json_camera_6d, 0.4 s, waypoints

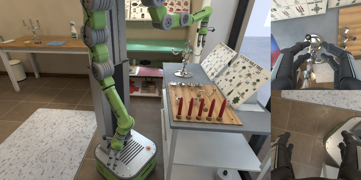R -143 390 954, -37 86 34, -14 -41 90, 126, tips 18 -74 147, 18 74 147, -18 74 147, -18 -74 147. L 563 -390 1403, 3 86 51, -27 49 -83, 28, tips 19 22 146, 18 -22 147, -18 -22 146, -18 22 147. Base. Camera 1379, -1 -87 -49
{"right": {"position": [-0.143, 0.390, 0.954], "rotation": [-0.918, -0.285, -0.275, -0.140, -0.414, 0.899], "gripper": 0.126, "thumb": [0.018, -0.074, 0.147], "index": [0.018, 0.074, 0.147], "middle": [-0.018, 0.074, 0.147], "ring": [-0.018, -0.074, 0.147]}, "left": {"position": [0.563, -0.390, 1.403], "rotation": [0.962, 0.112, -0.247, -0.270, 0.494, -0.827], "gripper": 0.028, "thumb": [0.019, 0.022, 0.146], "index": [0.018, -0.022, 0.147], "middle": [-0.018, -0.022, 0.146], "ring": [-0.018, 0.022, 0.147]}, "base": [0.000, 0.000, 0.000]}

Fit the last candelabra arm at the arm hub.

{"right": {"position": [-0.143, 0.391, 0.954], "rotation": [-0.919, -0.284, -0.275, -0.140, -0.416, 0.898], "gripper": 0.126, "thumb": [0.018, -0.074, 0.147], "index": [0.018, 0.074, 0.147], "middle": [-0.018, 0.074, 0.147], "ring": [-0.018, -0.074, 0.147]}, "left": {"position": [0.558, -0.347, 1.311], "rotation": [0.972, 0.098, -0.213, -0.234, 0.491, -0.839], "gripper": 0.028, "thumb": [0.019, 0.022, 0.146], "index": [0.018, -0.022, 0.147], "middle": [-0.018, -0.022, 0.146], "ring": [-0.018, 0.022, 0.147]}, "base": [0.000, 0.000, 0.000]}
